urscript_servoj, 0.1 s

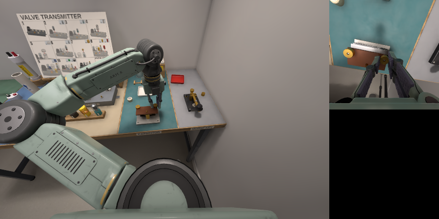R joints -69 102 72 122 -110 -99 107, 607 42 81, 0 -1 -100, 30 -96 0, 21. Torso joints 606. Base. Camera 233 -1 482, 64 -1 -76, -1 -100 0
servoj([-1.2122, 1.7743, 1.2494, 2.1220, -1.9208, -1.7258, 1.8693])
rq_move(211)
set_torso([0.606])
set_base([0.000, 0.000, 0.0000])

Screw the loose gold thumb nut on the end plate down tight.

servoj([-1.2119, 1.7635, 1.2444, 2.1231, -1.9103, -1.7318, 2.3586])
rq_move(255)
set_base([0.000, 0.000, 0.0001])
